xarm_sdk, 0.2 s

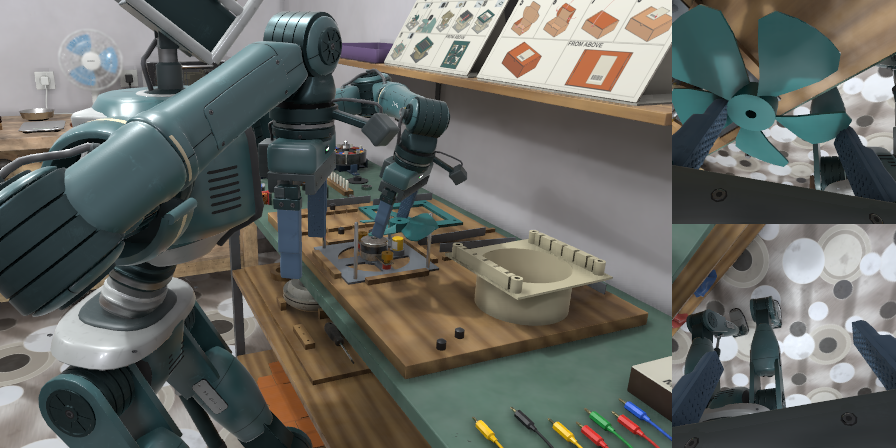R 299 -268 1099, 0 0 -100, 0 -100 0, 110. L 354 186 978, -26 16 -95, -36 -93 -5, 91. Base. Camera 441 -858 1333, -17 93 -33, 98 18 1
right.set_servo_cartesian([299.3, -268.1, 1099.4, -180.0, 0.0, 0.0])
right.set_gripper_position(850)
left.set_servo_cartesian([354.3, 186.3, 978.0, -176.9, 17.6, -20.2])
left.set_gripper_position(703)
base.move(0.0, 0.0, 0.0)

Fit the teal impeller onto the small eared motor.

right.set_servo_cartesian([299.5, -268.1, 1099.3, -180.0, 0.0, 0.0])
left.set_servo_cartesian([336.2, 229.9, 990.0, -176.9, 17.6, -23.2])
left.set_gripper_position(628)
base.move(0.1, -0.1, 0.0)
